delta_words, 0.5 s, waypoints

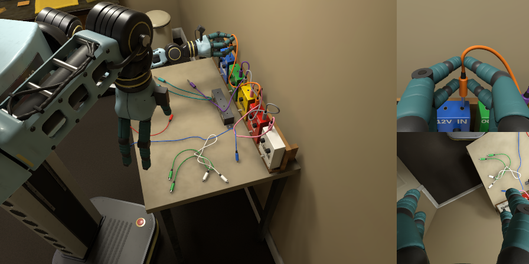R -115 443 354, 0 100 0, 23 0 97, 112, tips 19 -66 131, 19 66 131, -19 66 131, -19 -66 131. L 93 672 973, 97 1 26, 26 0 -97, 0, tips 19 7 132, 19 -8 132, -19 -11 131, -19 13 131. Base. Camera 888, -3 78 62, 100 4 0

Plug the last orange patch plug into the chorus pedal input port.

R left 1 L right 4 down 4 away 1 tipaway 1 ccw 1 tipright 2 open 1t500481490i500528484m500525487r500475487 B500500500
